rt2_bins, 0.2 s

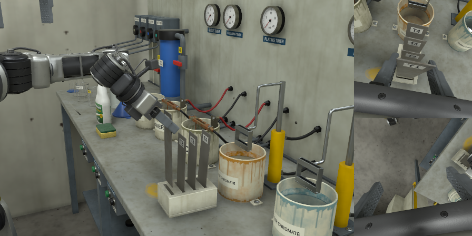R 277 34 513, 0 0 -100, 0 100 0, 110. L 430 323 243, 52 47 -71, 67 -74 0, 50. Camera 739 -478 547, -32 89 -32, 94 34 0

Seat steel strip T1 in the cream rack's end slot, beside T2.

0 128 128 128 128 128 128 0 128 127 121 126 129 128 164
